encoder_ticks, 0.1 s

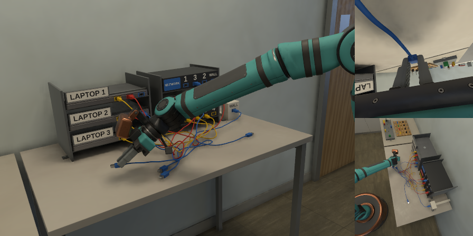R joints -43 9 106 56 35 -78, 565 621 57, 11 76 -64, -99 14 0, 16. Camera -329 789 471, 88 -37 -30, -40 -92 -5
1555,2154,3256,2689,2445,1162,16

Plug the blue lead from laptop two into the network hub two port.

1552,2120,3247,2628,2452,1249,0
